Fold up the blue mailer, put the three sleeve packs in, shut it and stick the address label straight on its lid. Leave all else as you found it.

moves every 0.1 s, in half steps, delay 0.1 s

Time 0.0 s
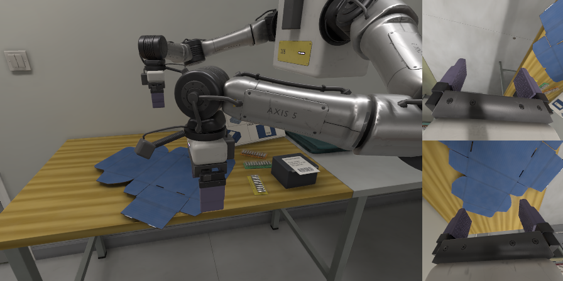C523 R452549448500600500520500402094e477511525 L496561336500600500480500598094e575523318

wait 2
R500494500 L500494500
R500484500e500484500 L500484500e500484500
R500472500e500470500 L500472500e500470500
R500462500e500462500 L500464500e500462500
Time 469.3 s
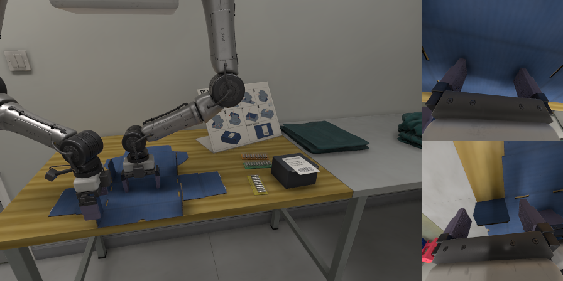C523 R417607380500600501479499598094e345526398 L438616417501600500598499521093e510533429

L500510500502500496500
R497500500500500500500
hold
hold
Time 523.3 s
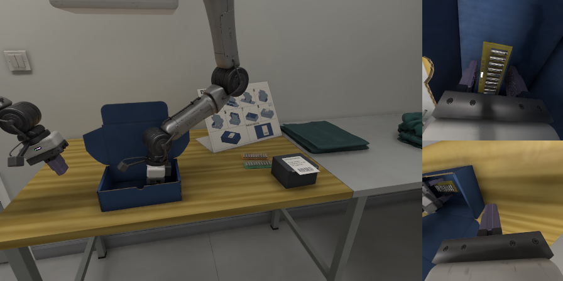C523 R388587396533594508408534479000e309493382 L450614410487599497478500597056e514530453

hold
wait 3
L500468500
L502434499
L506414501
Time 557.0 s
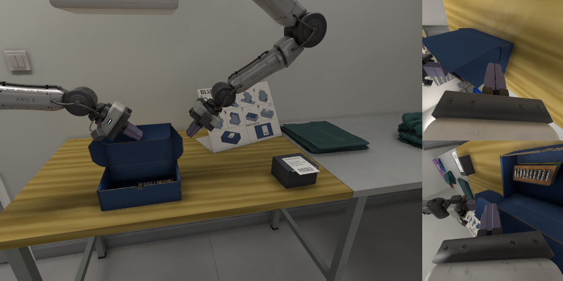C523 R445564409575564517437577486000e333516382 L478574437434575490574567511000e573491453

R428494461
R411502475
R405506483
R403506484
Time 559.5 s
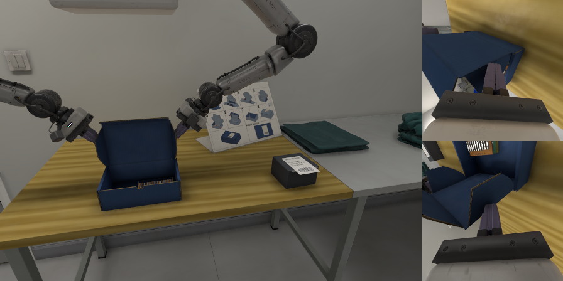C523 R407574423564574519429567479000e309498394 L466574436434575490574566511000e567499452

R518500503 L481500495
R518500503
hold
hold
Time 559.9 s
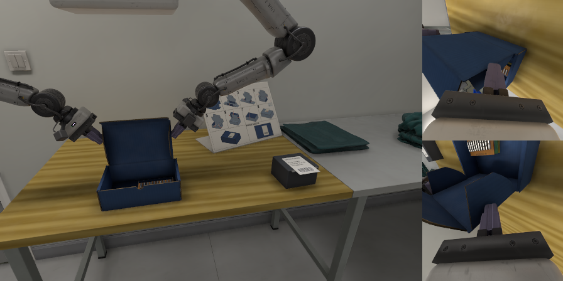C523 R408574423563575519428566478000e311500394 L465574435435576491575565511000e566500452

R521502485 L486504477
R526506465 L491508458
R529512453 L494512445
R530516454 L492518447
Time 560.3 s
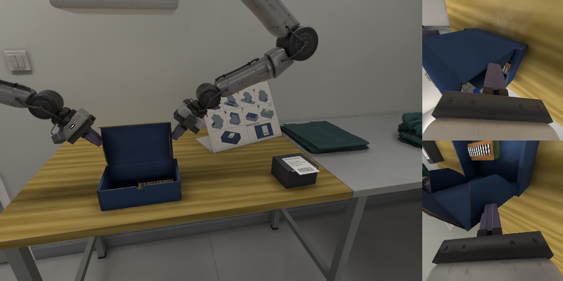C523 R409574418563575519428566479000e311499390 L466575430435576491575566512000e566500449

R529520460 L490522454e487520469
R529524463 L490526454e486520470
R529530466 L490530456e484522469
R527532470 L488534461e483522467
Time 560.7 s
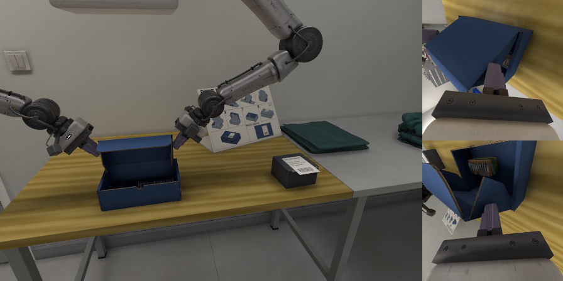C523 R411579409563575519428566479000e315500383 L468579421435576491575565512000e567502441

R526534475 L486536465e480524470
R526536478 L487538469e478524474
R524538482 L485540473e477524475
R524538485 L485538476e476524478
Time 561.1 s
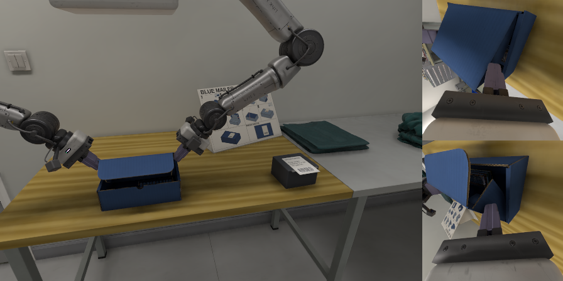C523 R413587402563575519428566479000e319503377 L470587414435576491575565512000e565504434

R522522495 L484524484e481520490
R520506502 L482510491e486514499
Le487512503
hold
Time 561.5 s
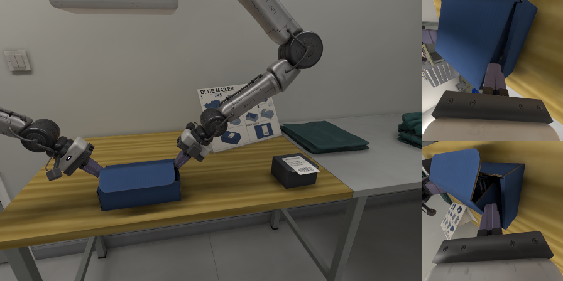C523 R413590400563575519428566479000e322505376 L470590413435575491574566511000e563506430

L484506493
R514502501 L486504493498500501500
R497496497497502500500 L505498491500500500500
R476486496491506502500 L524486485503500497500
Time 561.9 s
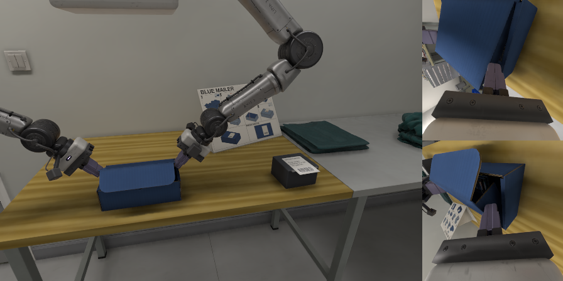C523 R413590400563575519428566479000e322505376 L470590413434575492574566511000e563506430

R467472514484512506500 L532466482506502495500
R468460537476516509500 L526446481511504494500
R475456552473518512500 L514432483515506493500
R481454555470520514500 L505426478514506491500e524462460
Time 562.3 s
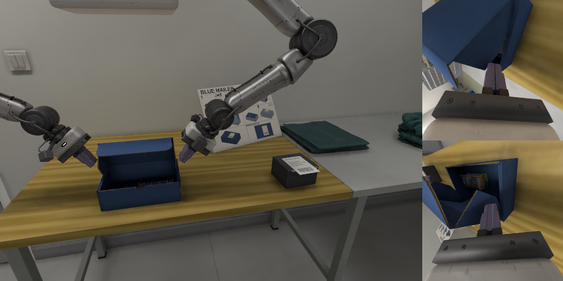C523 R407583405560580503423559477000e313502390 L475581409437578498577562514000e569499424

R496458558469520513500e491496617 L491422474515506490500
R515466565469522513500e513510616 L480422475519506489500
R542486556471520511500 L459438472518506490500
R568510545478514508500 L433464472515506490500
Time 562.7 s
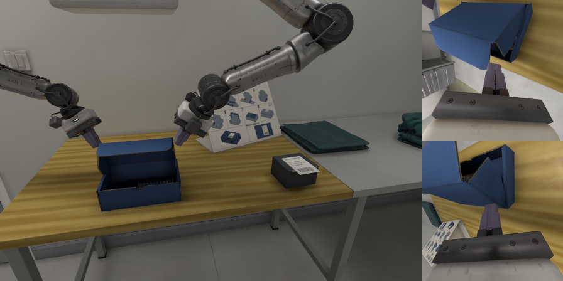C523 R408575418550583476414546477000e311501416 L472564403444582510582554517000e572492413

R581526534485510507500 L414486475514506491500
R582530530487508506500 L408498477512506493500
R577528530488506505500 L414504481511504494500
R569524526491506505500 L423506483511504494500
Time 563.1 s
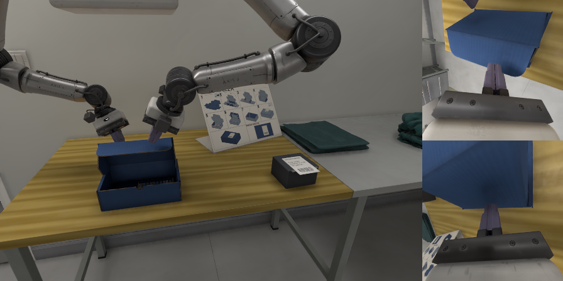C523 R426580426544581462410539479000e327512434 L454561398450584521586547519000e558501397

R548516517494504502500 L449504488507502496500
R522506508498502501500 L478500495
L496500501500500500500
hold
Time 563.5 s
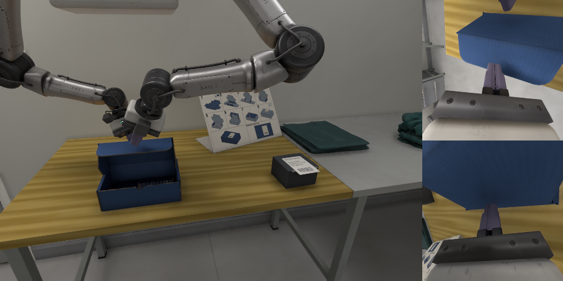C523 R434583429541581458409536480000e339517440 L445562396452584526588544520000e547506389

hold
hold
R504508489 L503522495
R507514481500502500500 L504546489500502500500
R507512481 L504558492
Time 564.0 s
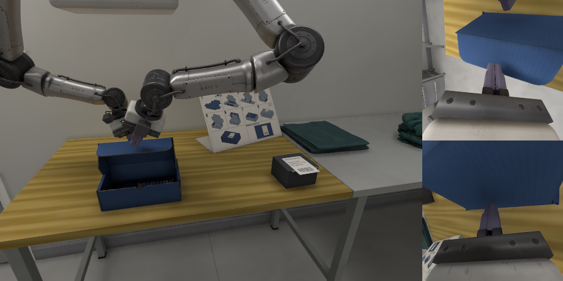C523 R434584428541581458409536480000e339517440 L445564396452584525588544519000e547506389

R503510487 L503560497
R501510489 L501556502
R501508489 L501546502
R502508490 L501542504
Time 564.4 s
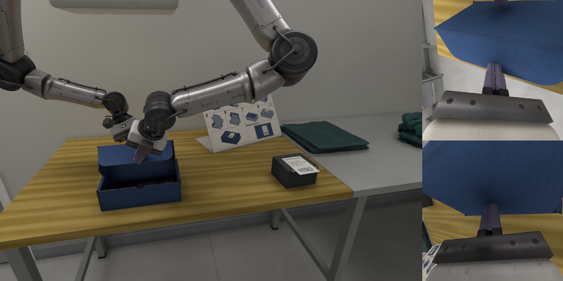C523 R435586425541581458409536481000e340519438 L446576394452584526588544519000e544509390

R502512490 L499542506
R504514489 L499538506
R502514490 L501532504
R501512492507496502500 L504532505
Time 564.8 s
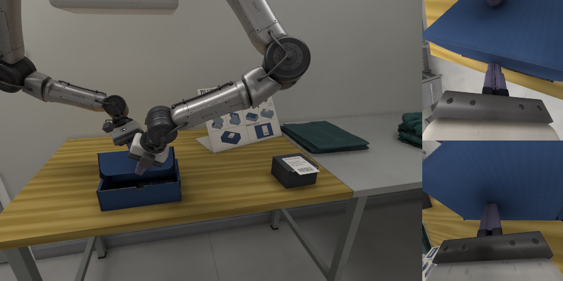C523 R436588422541581458409536481000e341520437 L446585395452584526588544519000e541511391

R501512492516494507500 L507532502
R499512493519492507500 L507530499
R499512493519492507500 L506526498
R501512494518494509500 L504522499
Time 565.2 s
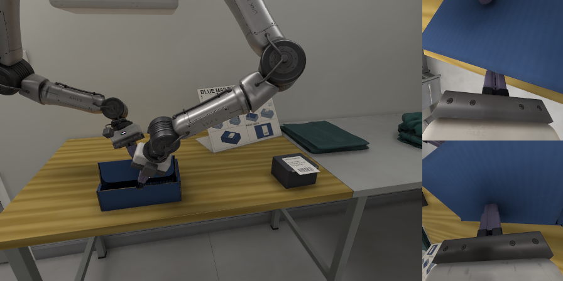C523 R436591421540586467408535481000e341521432 L447592394452584526588544519000e539513392

R499510496515494506500 L503518500
R500508497508496504500 L501510502
hold
L500500503
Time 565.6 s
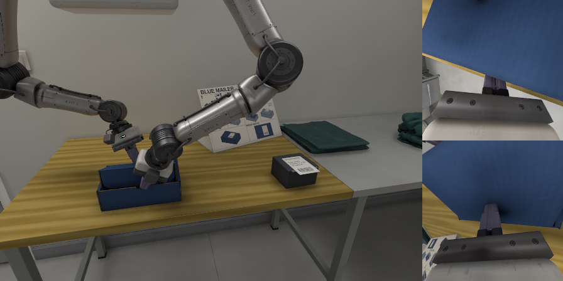C523 R436592420537590478408533480000e342523427 L448596394452584526588544519000e538513392

hold
R499504498501500502500
R499510498509496511500
R497516497518494522500 L500496500
R497518497521494529500 L511488485506496495500
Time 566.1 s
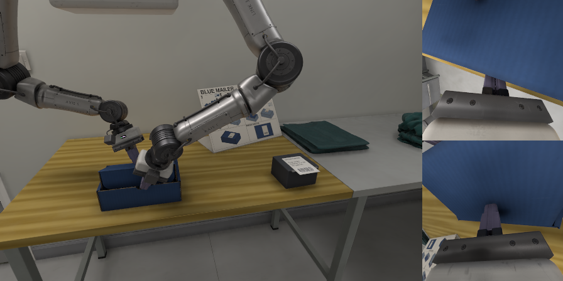C523 R436593420534592480407530480000e343524426 L448596394452584526588544519000e538513392

R496520498521494529500 L528480474512492490540
R495522497517496527500 L553478477518486485500
R493522498515496527500 L576484489523482478500
R489524499510498525500 L591488503527480473500
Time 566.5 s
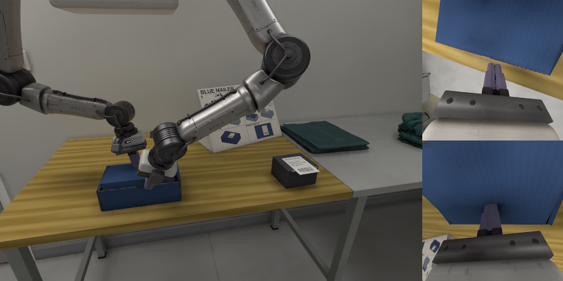C523 R436596419515599495403514480000e350527422 L454593389457585529589536527004e542510390

R486524499505498522500 L597490510527478473500
R486520499502498514500 L600494514528478474500
L597494513528478474500
R486518499498500504500 L594492513528478474500
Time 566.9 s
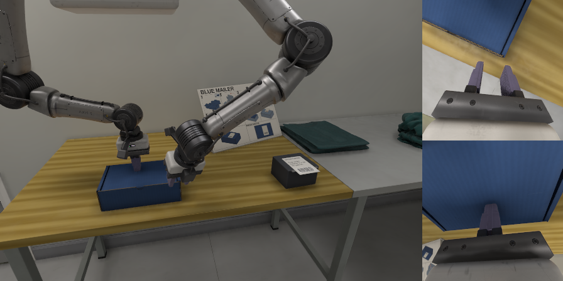C523 R435598419502600501402502480000e356529420 L476591391468586541588510547040e553503392

R485512497 L597492516530478473500
R484492484 L597492513528478471500
R483466473497502503500 L597492513527478473500
R489446478498514501500 L597490513528480474500
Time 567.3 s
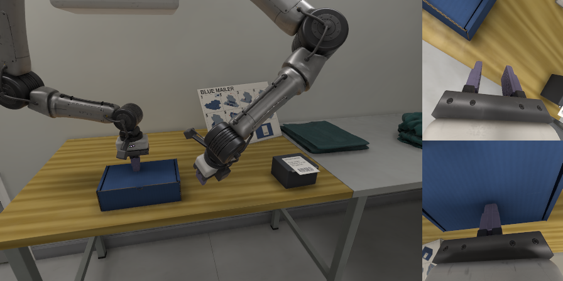C523 R434597418500600501402500480000e355529420 L498589394477581554577481560040e562497396

R493442495500530500500 L601490515530480473500e525474508
R489444509500546500500 L599492516528478471500e522476508
R484446516498554501500 L597492513527478473500e519480510
R484448518498556501500 L598490515528478474500
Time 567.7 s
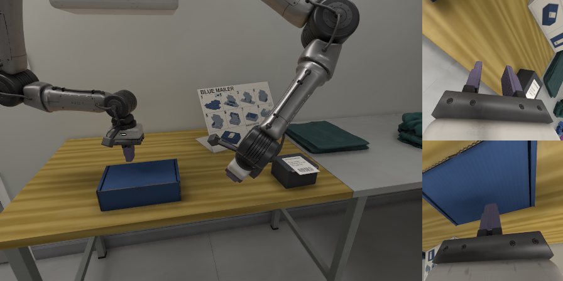C523 R432585416500600501400500501000e351528424 L519587397483572567560454565040e568491399

R486450517500556500500 L597490513527478473500
R486450517500556500500 L597490513528480471500
R487452516498550501500 L597490513530480473500
R492472509498530501500 L595490515528478474500
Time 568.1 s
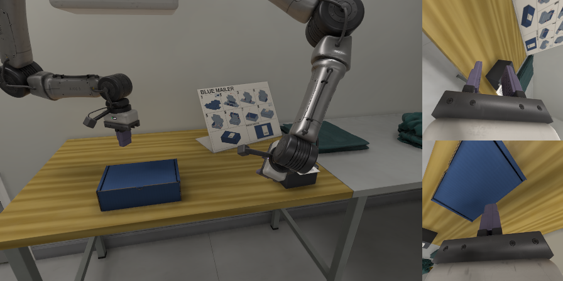C523 R428573420500600500410500543000e348523437 L541585400484560579537430561040e571488402

R497492503500510500500 L597490513527478473500e496502495
L597490513528480471500e488508489
L594490510527480473500e483520488
L590492511525480474500e474530488
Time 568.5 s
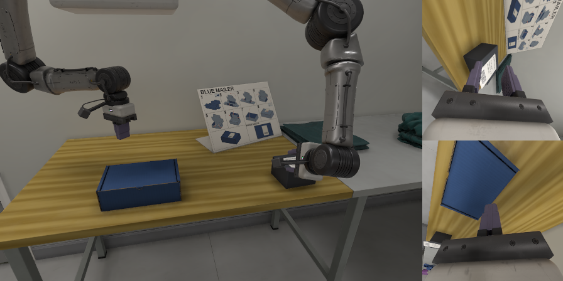C523 R427570421500600500416500555000e348521441 L562582403481545587512413548040e570489401

L583492512525482477500
L550496508516490484500
L515500503
R500500500
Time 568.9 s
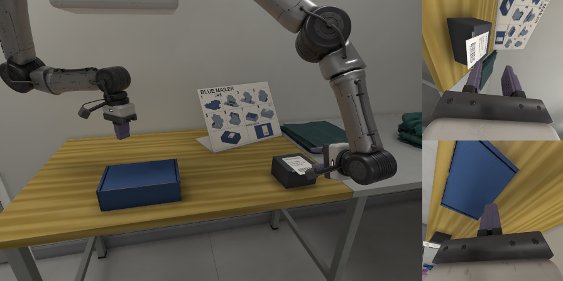C523 R427570421500600500416500555000e348521441 L579580406475534591491406533040e564496399

hold
L500502500500500500500
hold
hold
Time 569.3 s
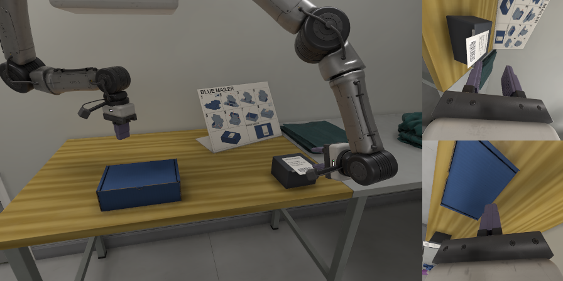C523 R427570421500600500416500554000e348521441 L579580406476534591491406533040e563496399

hold
hold
R500508500e502508506 L500508500e502508499
R500524500e502524506 L500524500e502524499
R500540500e501538502 L500540500e496542498
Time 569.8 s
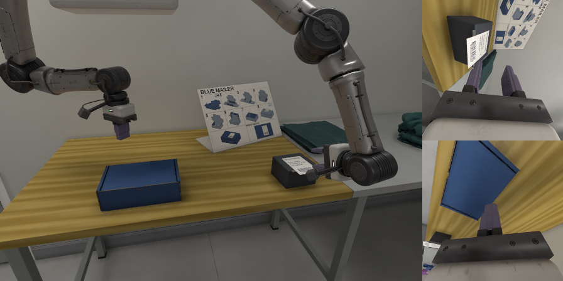C523 R427571421500600500416500555000e348522442 L579581406476534591491406533040e563497399

R500548500e502542499 L500550500e489552496
R500550500e502542499 L500550500e487554497
R498544501e500540500 L500544500e494546499
R501530502e501540502 L500530500e514526504
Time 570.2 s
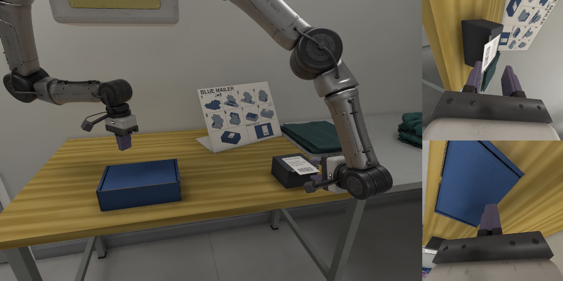C523 R427581421500600500416500554000e348530442 L579591405476534591491406533040e561508398

R500514500e501528502 Le521508506
hold
L500500500
hold
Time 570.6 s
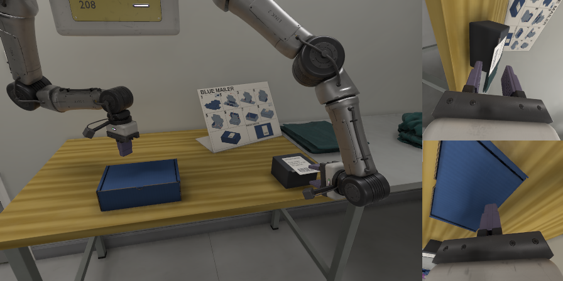C523 R427584421500600500416500554000e348536442 L579595406476534591491406532040e564511399

hold
L501502517500500500494
L498504535498500501500
R501500502 L493504545
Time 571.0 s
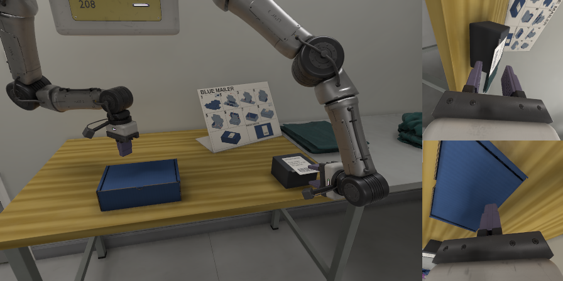C523 R427585420500600500416500554000e348536442 L579596407476534591491406533040e564511400

L492502540
L495502522
L498500507500498500500
hold
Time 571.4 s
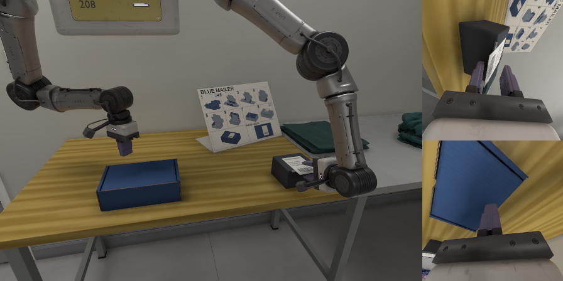C523 R427585421500600500416500554000e348536442 L578596415476534591491406533034e569508405

L500500500500500500466
hold
hold
hold
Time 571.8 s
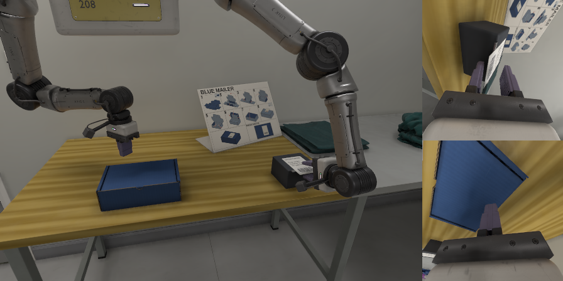C523 R427585421500600500416500554000e348536442 L577596415475534591491406533034e569508405

hold
hold
hold
hold
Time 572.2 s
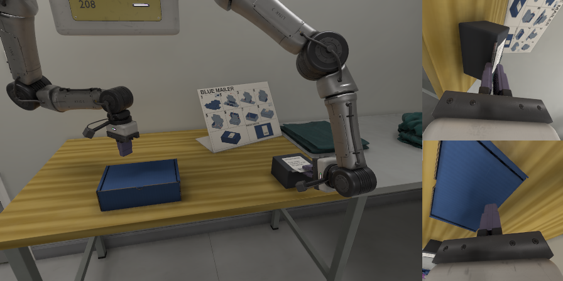C523 R427585421500600500416500554000e348536442 L577596415475534591491406533003e569508405

hold
hold
L502480493
L502454490e537450503
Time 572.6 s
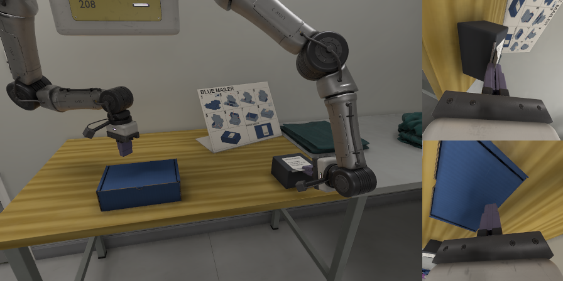C523 R427585421500600500416500554000e348536442 L577595415475533591491406532000e569508405

L497440484
L483442486
L447460492
R498500501 L415480495
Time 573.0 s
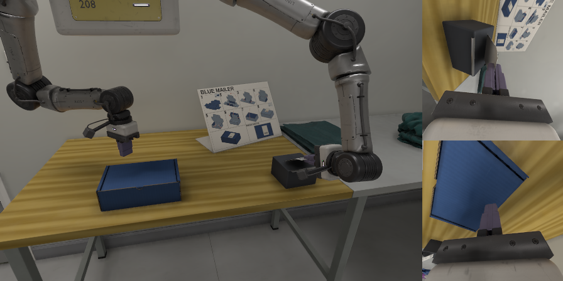C523 R427585421500600500416500554000e348536442 L575583412476535591491406533000e576497407

L400494495
L398500496501502502500
L399502498e489510483
L399502498e488512479
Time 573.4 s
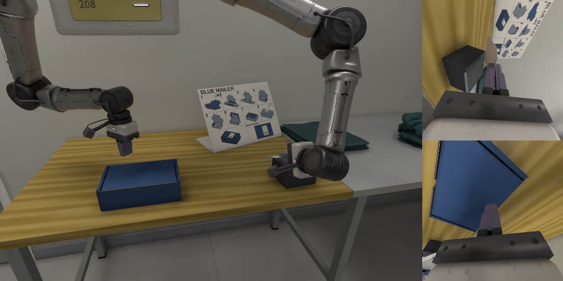C523 R427585421500600500416500554000e348536442 L553582411477534591492406533000e577495408

L400502495e483518480
L401502496500500500500e481522480
L399500498e477524475
L398502496500500500500
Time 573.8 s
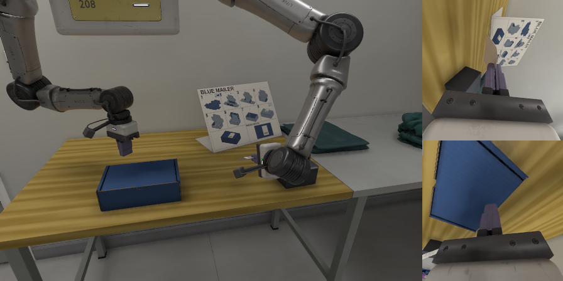C523 R427585421500600500416500554000e348536442 L531582410477534591492406533000e574499403

L400502495
L401502496
L399500498500500500500
L401500496500502500500e455532465
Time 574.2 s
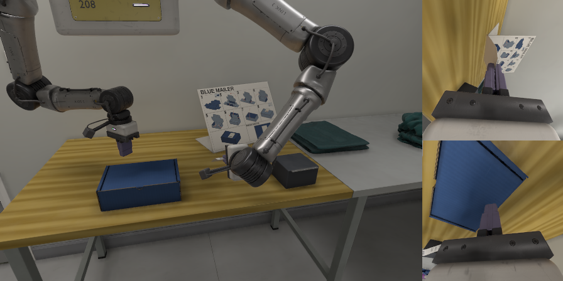C523 R427585421500600500416500554000e348536442 L509583410477534591492406533000e567506398

L401502496e451532463
L401502496e448534468
L399502498e444536471
L399500498e439536470
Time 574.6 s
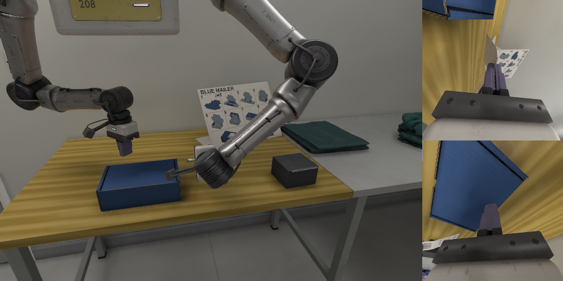C523 R427585421500600500416500554000e348536442 L487583409478534591492406533000e556513390

L400500495500500500500
L401502496500502500500
L399502498
L401504496
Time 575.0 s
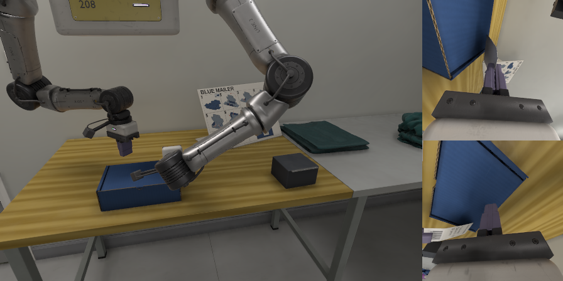C523 R427585421500600500416500554000e348536442 L465583408479534592492406533000e542521384

L416514492e427524480
L433526488
L459538485
L480544485
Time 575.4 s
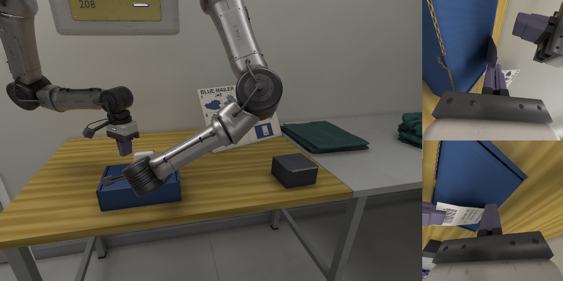C523 R427585421500600500416500554000e348536442 L447587406479534592493406533000e525527380

L493540488
L498530491
L502518496
L502506499
